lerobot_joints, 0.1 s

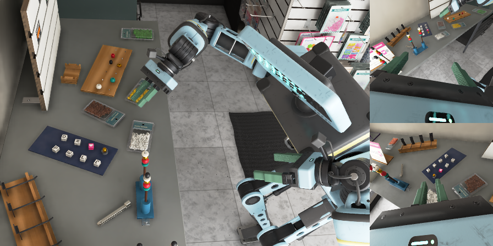R joints 134 55 -75 114 -111 64 41, 624 -194 974, 74 33 -59, 40 -91 0, 22. L joints 114 61 -15 141 103 -84 17, 378 191 1072, 60 -62 -50, -79 -53 -30, 110. Torso joints 232. Base. Camera 830 684 1832, -27 -64 -72, -95 28 11
{"right_j1.pos": 134.5, "right_j2.pos": 54.6, "right_j3.pos": -75.2, "right_j4.pos": 114.2, "right_j5.pos": -110.9, "right_j6.pos": 64.2, "right_j7.pos": 41.2, "right_grip.pos": 20, "left_j1.pos": 114.4, "left_j2.pos": 61.5, "left_j3.pos": -14.5, "left_j4.pos": 141.4, "left_j5.pos": 102.6, "left_j6.pos": -84.3, "left_j7.pos": 17.0, "left_grip.pos": 100, "t1.pos": 231.7, "forward.pos": 0.0, "left.pos": 0.0, "turn_left.pos": 0.0}

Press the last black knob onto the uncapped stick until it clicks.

{"right_j1.pos": 131.8, "right_j2.pos": 61.8, "right_j3.pos": -74.0, "right_j4.pos": 115.0, "right_j5.pos": -109.7, "right_j6.pos": 62.1, "right_j7.pos": 37.0, "right_grip.pos": 20, "left_j1.pos": 114.5, "left_j2.pos": 61.5, "left_j3.pos": -14.6, "left_j4.pos": 141.4, "left_j5.pos": 102.6, "left_j6.pos": -84.3, "left_j7.pos": 17.0, "left_grip.pos": 100, "t1.pos": 231.7, "forward.pos": 0.2, "left.pos": -0.1, "turn_left.pos": 0.0}
